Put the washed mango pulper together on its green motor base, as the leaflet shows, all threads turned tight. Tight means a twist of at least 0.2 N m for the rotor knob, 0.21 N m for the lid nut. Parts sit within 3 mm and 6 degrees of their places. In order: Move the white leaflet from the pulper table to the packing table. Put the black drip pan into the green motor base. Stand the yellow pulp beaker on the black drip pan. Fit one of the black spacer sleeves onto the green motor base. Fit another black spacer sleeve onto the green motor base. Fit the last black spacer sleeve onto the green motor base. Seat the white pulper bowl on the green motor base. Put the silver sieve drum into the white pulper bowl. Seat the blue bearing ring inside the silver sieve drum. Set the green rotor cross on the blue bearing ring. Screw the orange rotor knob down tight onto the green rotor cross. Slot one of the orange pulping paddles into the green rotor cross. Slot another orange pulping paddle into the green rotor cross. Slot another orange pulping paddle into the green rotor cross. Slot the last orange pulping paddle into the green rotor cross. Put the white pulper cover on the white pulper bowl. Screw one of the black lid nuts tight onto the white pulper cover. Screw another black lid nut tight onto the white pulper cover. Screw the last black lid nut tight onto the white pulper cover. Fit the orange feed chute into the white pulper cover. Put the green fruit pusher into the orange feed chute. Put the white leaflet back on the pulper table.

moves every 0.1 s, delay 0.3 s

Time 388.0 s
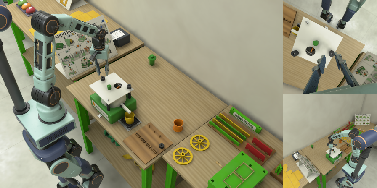C546 R447801595501600502401501510038e401682537

R543521452500459500500
R544522452499458499500
R544521453499458499500
R544521452499458499500
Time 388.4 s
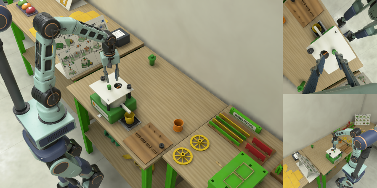C546 R464801578501600502409501459042e405682534

R543522452500459499500
R543522453500459499500
R544522453499458499500
R544522452499458499500
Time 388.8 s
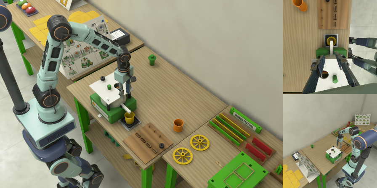C546 R483811557500600501450501414042e419686534

R543522452500458499500
R544521452500458499500
R544521453500459499500e536528466
R543523454500460499500e533531464
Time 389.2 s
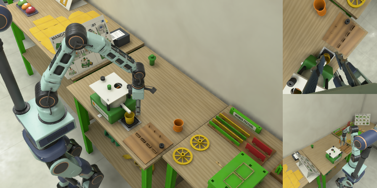C546 R502820537500600500509500400042e436693528

R539526458500463499500
R533528465500468499500
R524530475500477498500
R515531485499485498500
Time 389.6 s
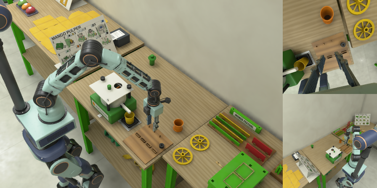C546 R521830516499600500565501424042e453706514

R507526494499493499500
R502518500
R500509501
R500503501500500499500
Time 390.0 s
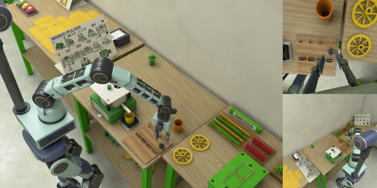C546 R532843504499600500588501452042e463720505

hold
hold
R500505501
R500511500
